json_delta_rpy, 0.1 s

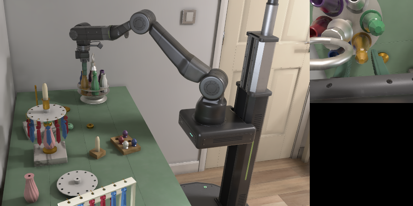R 599 -467 186, 0 0 -100, 3 100 0, 37. Base. Camera 785 1353 867, -28 -86 -43, -96 29 6

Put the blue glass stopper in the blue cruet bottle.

{"arm": {"position": {"x": 0.0, "y": 0.1, "z": 4.1}}}
